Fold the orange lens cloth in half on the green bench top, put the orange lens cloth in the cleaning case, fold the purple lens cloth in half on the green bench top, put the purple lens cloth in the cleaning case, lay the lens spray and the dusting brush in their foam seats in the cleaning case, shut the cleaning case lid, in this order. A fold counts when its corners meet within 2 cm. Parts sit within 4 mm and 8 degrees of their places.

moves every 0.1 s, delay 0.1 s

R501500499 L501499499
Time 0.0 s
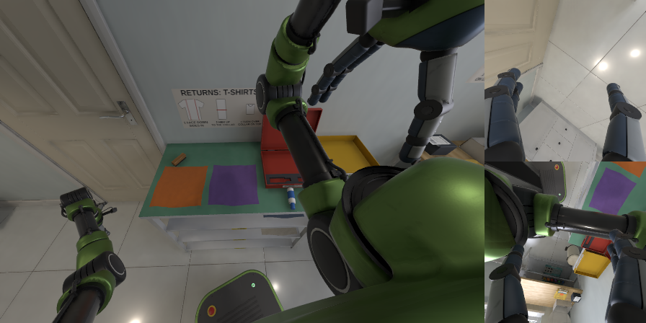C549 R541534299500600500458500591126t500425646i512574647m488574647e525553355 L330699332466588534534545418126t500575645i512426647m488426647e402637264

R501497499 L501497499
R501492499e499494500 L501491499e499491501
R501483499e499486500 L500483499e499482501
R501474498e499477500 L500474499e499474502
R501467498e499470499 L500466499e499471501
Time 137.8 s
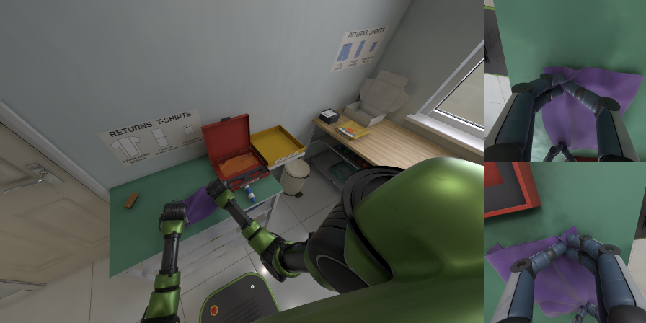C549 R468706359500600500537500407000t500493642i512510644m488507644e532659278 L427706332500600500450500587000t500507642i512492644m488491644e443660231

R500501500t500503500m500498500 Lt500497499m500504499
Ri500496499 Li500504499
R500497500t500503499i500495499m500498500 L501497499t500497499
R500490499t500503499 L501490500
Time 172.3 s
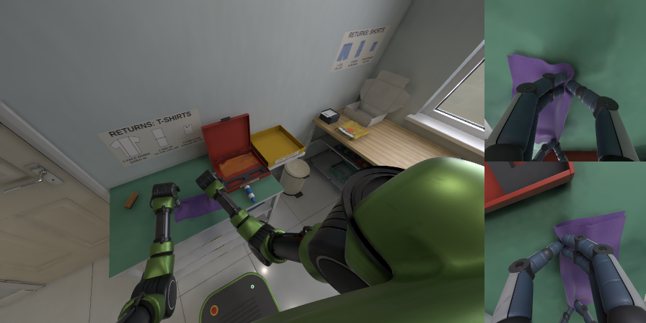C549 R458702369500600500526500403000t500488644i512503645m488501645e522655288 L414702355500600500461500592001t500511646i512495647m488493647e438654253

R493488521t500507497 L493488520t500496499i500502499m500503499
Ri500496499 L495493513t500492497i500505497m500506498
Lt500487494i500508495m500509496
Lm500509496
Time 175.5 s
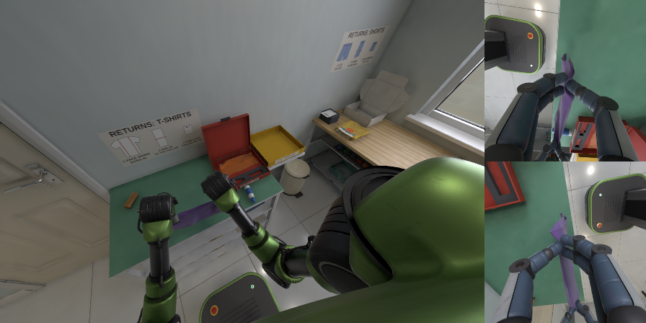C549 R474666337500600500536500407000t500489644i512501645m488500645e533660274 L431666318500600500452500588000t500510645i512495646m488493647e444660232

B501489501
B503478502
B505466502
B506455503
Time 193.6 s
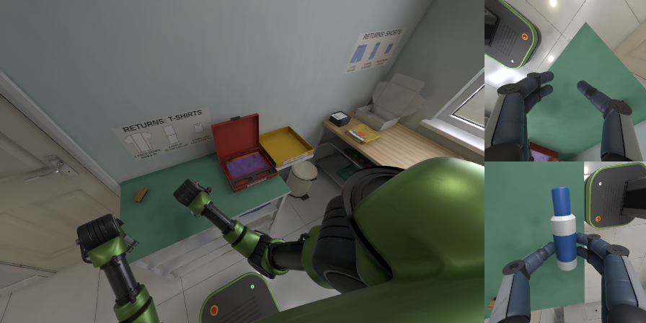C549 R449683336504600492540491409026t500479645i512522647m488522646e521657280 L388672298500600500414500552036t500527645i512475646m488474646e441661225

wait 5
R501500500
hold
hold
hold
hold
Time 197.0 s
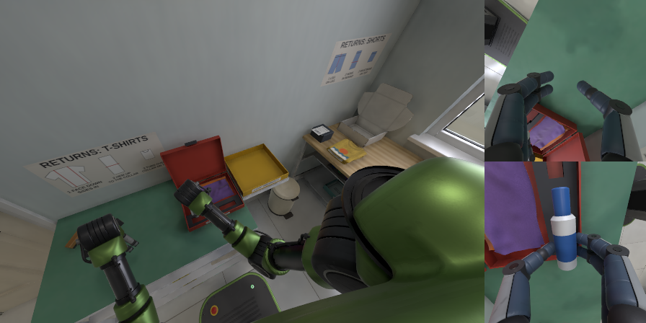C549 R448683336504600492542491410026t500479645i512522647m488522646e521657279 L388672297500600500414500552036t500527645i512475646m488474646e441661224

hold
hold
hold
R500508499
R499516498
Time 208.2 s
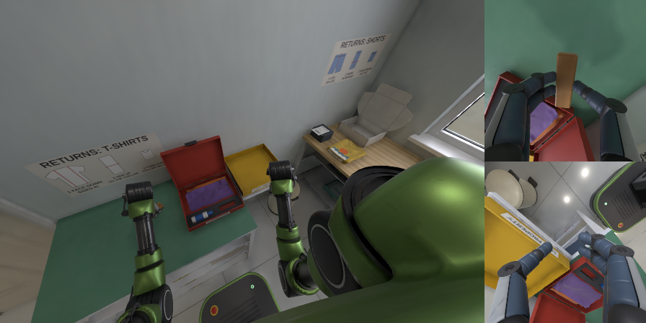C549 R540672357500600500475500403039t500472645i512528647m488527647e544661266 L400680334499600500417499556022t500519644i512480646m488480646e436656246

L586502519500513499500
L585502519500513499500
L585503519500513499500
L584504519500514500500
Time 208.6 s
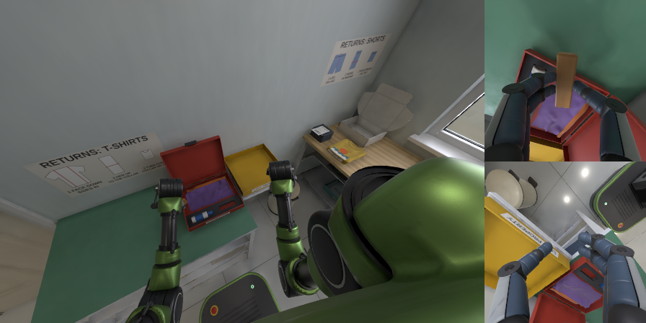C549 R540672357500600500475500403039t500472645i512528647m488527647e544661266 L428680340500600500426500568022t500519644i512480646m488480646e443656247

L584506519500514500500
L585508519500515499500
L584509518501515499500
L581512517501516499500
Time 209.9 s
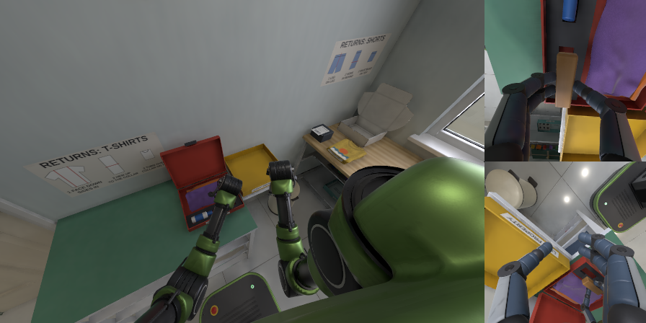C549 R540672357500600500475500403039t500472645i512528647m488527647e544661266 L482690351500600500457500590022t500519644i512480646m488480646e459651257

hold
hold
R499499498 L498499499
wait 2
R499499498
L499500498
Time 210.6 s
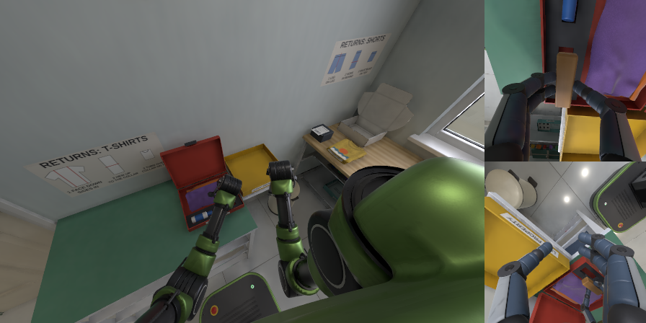C549 R539672357500600500475500403039t500472645i512528647m488527647e544661266 L481690352500600500457500590022t500519644i512480646m488480646e459651257

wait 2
L499507498500501500500t500488496i500513496m500513495
L499515498
L499522497
L499523497501501500500
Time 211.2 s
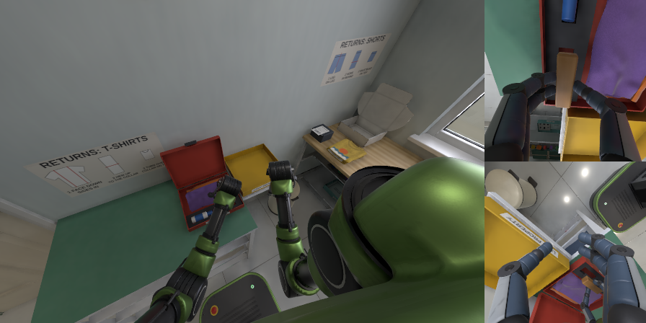C549 R539672357500600500475500403039t500472645i512528647m488527647e544661266 L481692351500600500457500590022t500519645i512480646m488481646e459652256

L499521498
L499517498
L500511499
hold
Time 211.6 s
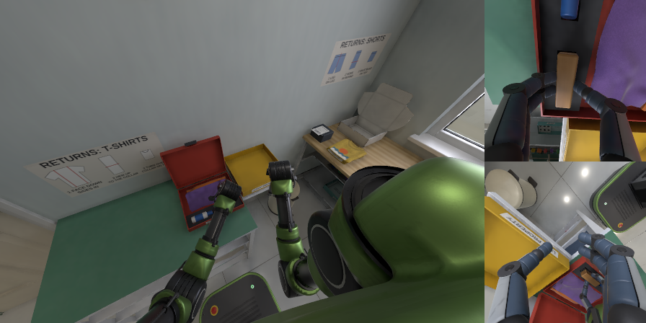C549 R539672357500600500475500403039t500472645i512528647m488527647e544661266 L481699351500600500458500591022t500519645i512481646m488481646e458652254

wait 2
Lt500490497i500509497m500509497
Lt500497499i500503499m500503499
Lt500501500i500499500m500499500
Lt500502500i500498500m500498500
L499500499t500501500i500499500m500499500
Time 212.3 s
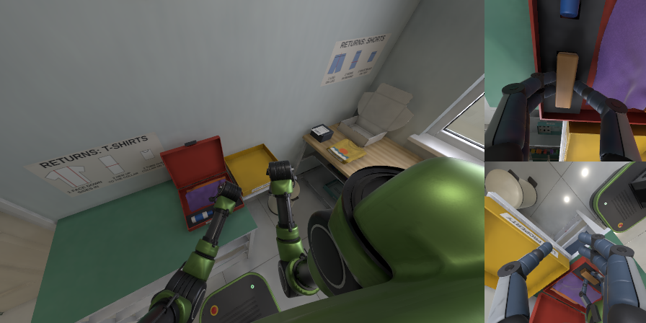C549 R539672357500600500475500403039t500472645i512528647m488527647e544661266 L481700351500600500458500591024t500521645i512479646m488479646e458652254

Lt500501500i500499500m500499500
L499499500t500503500i500497500m500497500
L499499500
L499497501
L499486500t500502500m500498500
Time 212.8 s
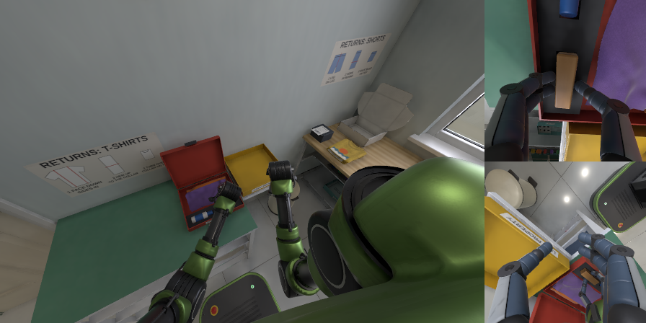C549 R539672357500600500475500403039t500472645i512528647m488527647e544661266 L481700351500600500458500591030t500524645i512477646m488477646e458652254

L498472500t500505500i500496500m500496500
L494452505502500501500t500509500i500491500m500491500
L488436511503500501500
L482428519505500502500
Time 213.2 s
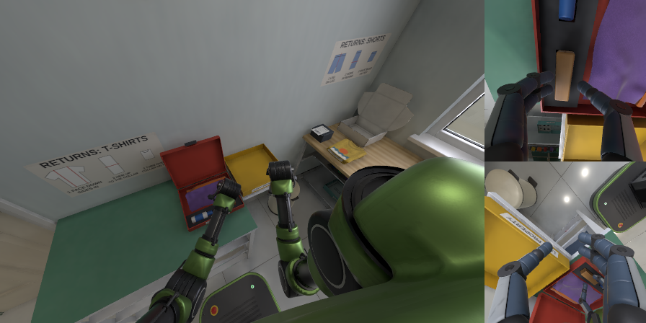C549 R539672357500600500475500403039t500472645i512528647m488527647e544661266 L480694352500600501458499591039t500529645i512473646m488473646e458652255

L476426525507500503500
L471429531509500505500
L467432535510499506500
L464437539511499506500
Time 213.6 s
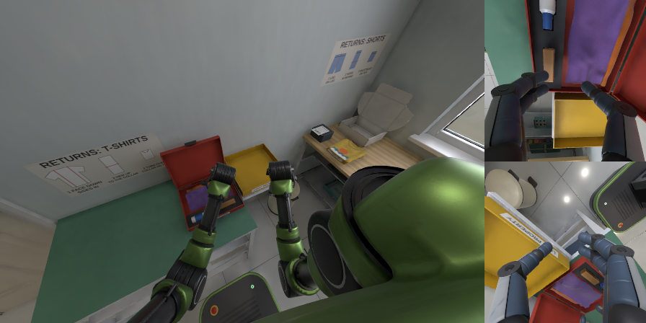C549 R539672357500600500475500403039t500472645i512528647m488527647e544661266 L474671360497600508458492591049t500534645i512467646m488467646e459648262

L462439541512499506500
L459443544513500506500
L457446545513500506500
L456449548513500506500
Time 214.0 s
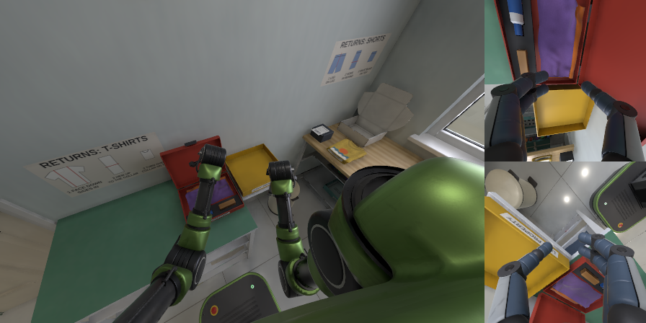C549 R539672356500600500475500403039t500472645i512528647m488527647e544661266 L462652373491598520458478588050t500534645i512467646m488467646e457642272

L455453549513500506500
L454458550512500506500
L456464548510500505500
L462476540
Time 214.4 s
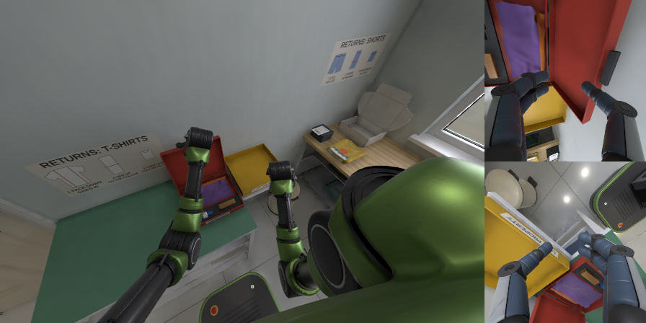C549 R539672356500600500475500403039t500472645i512528647m488527647e544661266 L449636389485593533460464584050t500534645i512467646m488467646e454634282

L471488530504500502500
L482496517
hold
hold
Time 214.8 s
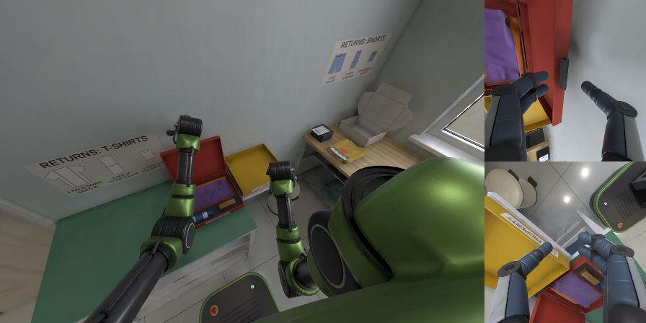C549 R540672356500600500475500403039t500472645i512528647m488527647e544661265 L439631401482591537462459582050t500534645i512467646m488467646e450627289

L499499499
hold
hold
L498508501
L498517502
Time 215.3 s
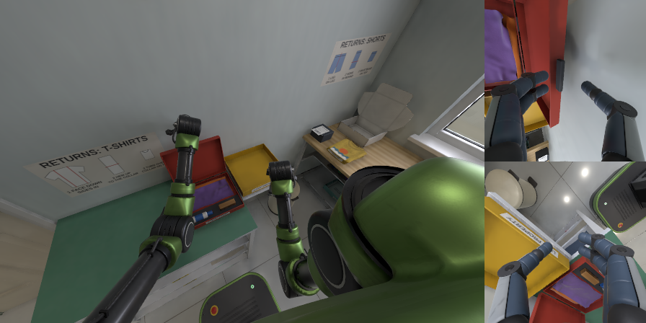C549 R540672356500600500475500403039t500472645i512528647m488527647e544661265 L438631402482591538462458582050t500534645i512467646m488467646e449627289

L498531502
L499540499t500497500i500503500m500503500
L504538488499500499500
L510529476496500498500
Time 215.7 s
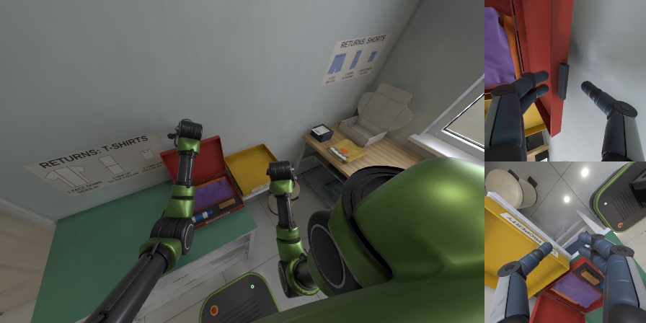C549 R540672356500600500475500403039t500472645i512528647m488527647e544661265 L437638403482591538462458582049t500533645i512467646m488467646e449629288

L517511463494500496500t500495500i500504500m500504500
L522497454491500496500t500498500i500503500m500503500
L525490448490500495500i500501500m500501500
L527489444488500495500t500494499i500504499m500504499
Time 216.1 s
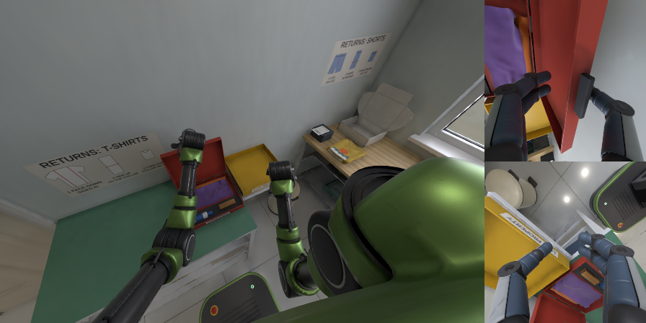C549 R540672356500600500475500403039t500472645i512528647m488527647e544661265 L442645394485593533460463584041t500529645i512471646m488471646e450635282

L528493442488500494500t500488497i500509498m500509498
L528498440489500495500t500486496i500510498m500511498
L528505440t500487496i500511498m500511498
L528513440497500499500t500507503i500496502m500496502
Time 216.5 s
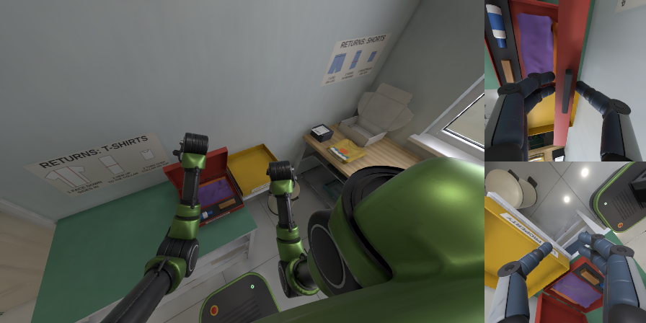C549 R540672356500600500475500403039t500472645i512528647m488527647e544661266 L450643376490597522459476588025t500520643i512478645m488478645e453640276

L527522442502500501500t500510504i500494502m500494502
L526530444507500503500t500511503i500494501m500494501
L523540449510500505500t500505501i500497500m500497500
L521546453513500507500t500501500
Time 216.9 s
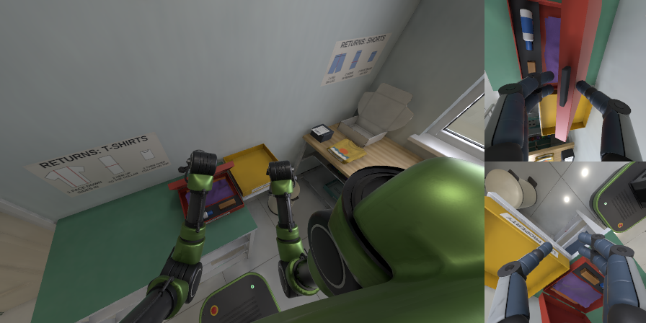C549 R539672356500600500475500403039t500472645i512528647m488527647e544661266 L459649358490597523459475588036t500527646i512474647m488474647e455649261

L519551458515500508500t500498500i500501500m500501500
L518554461517500508500
L515555466518500509500
L513555470519500509500
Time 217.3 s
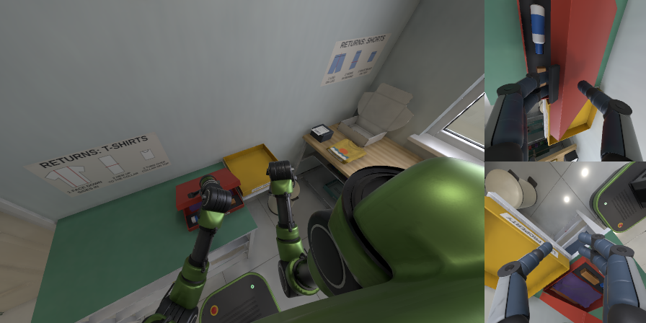C549 R539672357500600500475500403039t500472645i512528647m488527647e544661266 L465664345482591537461459582037t500528646i512473647m488474647e452658238

L511551476518501509500
L509545481517501508500
L507537486515501507500
L505531490513501506500
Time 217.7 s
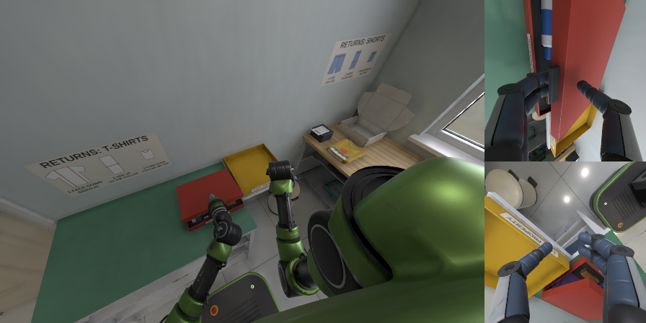C549 R539672357500600500475500403039t500472645i512528647m488527647e544661266 L468680337474580554466440572036t500527646i512474647m488474647e446661221

L503526493511500505500
L502523494509500504500
L502520495507500503500
L501517496506500503500
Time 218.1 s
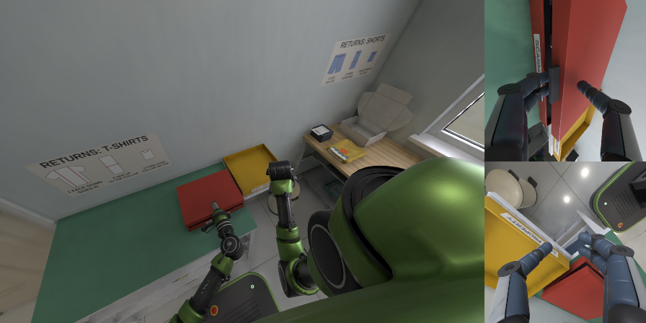C549 R539672357500600500475500403039t500472645i512528647m488527647e544661266 L469690335469570564470429563036t500527646i512474647m488474647e443661216

L501515497505500502500
L500513497504500502500
L500509498
hold
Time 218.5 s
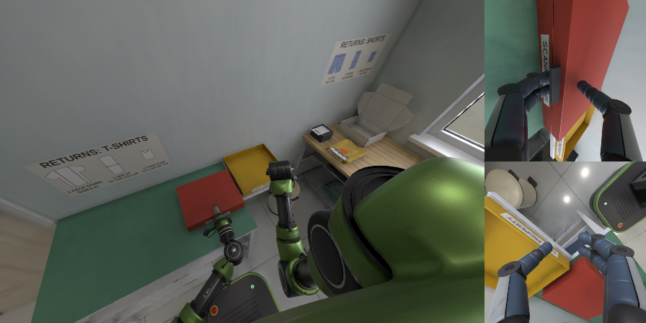C549 R539672357500600500475500403039t500472645i512528647m488527647e544661266 L470695334468565569472424559036t500527646i512474647m488474647e443661216

hold
hold
hold
L504496491t500505500i500495500m500495500
L507489484499500499500
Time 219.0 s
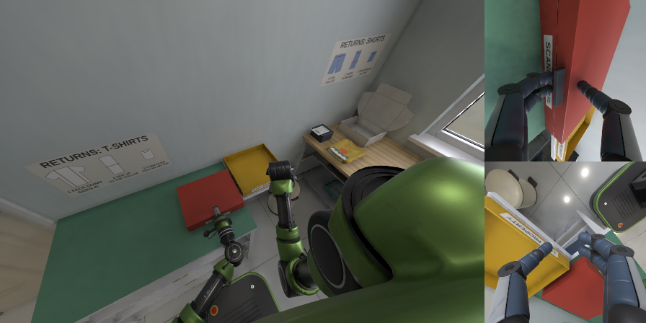C549 R539672357500600500475500403039t500472645i512528647m488527647e544661266 L470696334467564569473424558036t500527646i512474647m488474647e443661216

L510473479495500497500
L510457479490500495500
L509444481486500493500
L508441483484500492500
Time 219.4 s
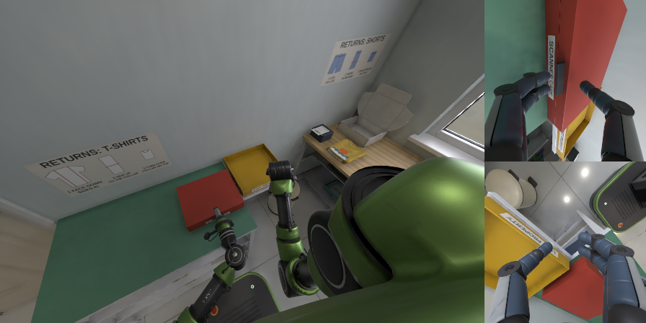C549 R539672357500600500475500403039t500472645i512528647m488527647e544661266 L472690329469568566471427561046t500532646i512469647m488469647e441661214

L507447486486500493500
L505458489488500495500
L503474493
hold
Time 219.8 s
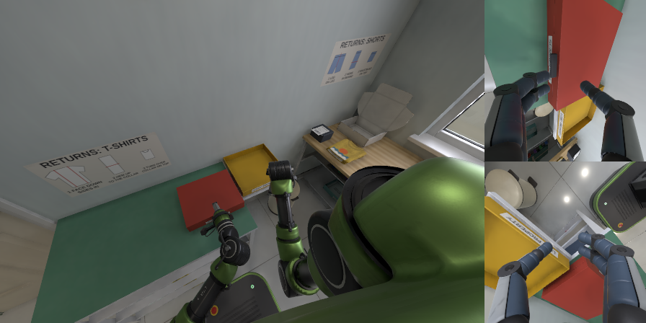C549 R539672357500600500475500403039t500472645i512528647m488527647e544661266 L475673324474580555466440572046t500532646i512469647m488469647e443661216

L500495497499500499500
hold
hold
hold
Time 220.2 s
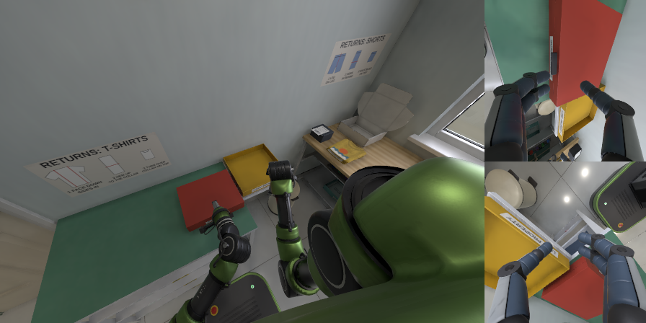C549 R539672357500600500475500403039t500472645i512528647m488527647e544661266 L475670323475582552465443574046t500532646i512469647m488469647e444661217

hold
hold
hold
hold
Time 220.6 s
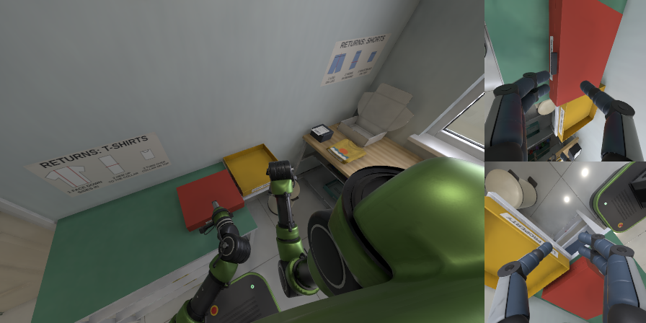C549 R539672357500600500475500403039t500472645i512528647m488527647e544661266 L475670323476582552465443574046t500532646i512469647m488469647e443661217

hold
hold
hold
hold
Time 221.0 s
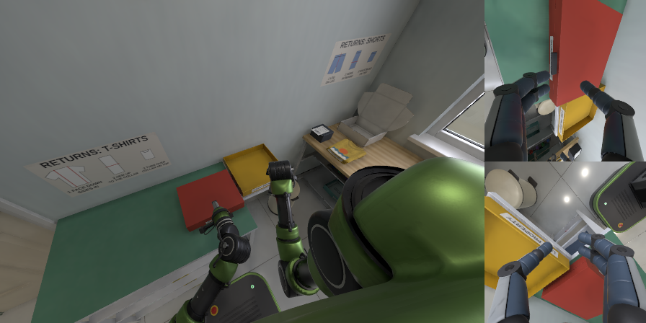C549 R539672357500600500475500403039t500472645i512528647m488527647e544661266 L475670323476582552465443574046t500532646i512469647m488469647e444661217

done
